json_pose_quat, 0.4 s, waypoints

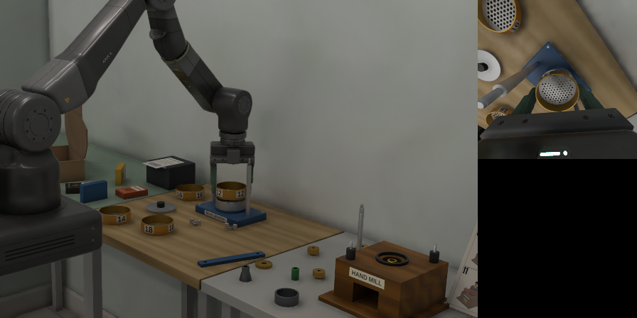R 639 -4 75, 0 0 -100, 79 -62 0, 80. Base. Camera -674 -1419 658, 66 70 -25, 73 -68 3
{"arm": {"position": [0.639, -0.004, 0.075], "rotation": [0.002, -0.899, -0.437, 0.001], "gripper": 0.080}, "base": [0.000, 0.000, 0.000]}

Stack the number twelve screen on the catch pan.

{"arm": {"position": [0.638, -0.004, 0.066], "gripper": 0.070}}
